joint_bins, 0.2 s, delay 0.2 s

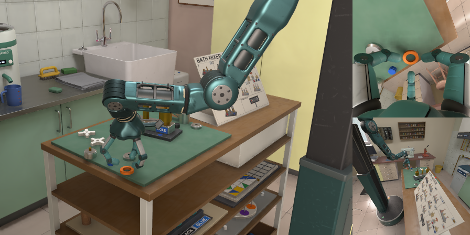R joints -51 21 73 -38 -108 -75, 378 264 38, 0 0 -100, -46 89 0, 48, tips 0 -32 136, 28 16 136, -28 16 137. Torso joints 833. Base. Camera -417 900 568, 65 -68 -35, -71 -70 4

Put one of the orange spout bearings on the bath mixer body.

129 130 113 130 139 136 80 128 128 128 126 127 127 129 127 127 128 128 128 128
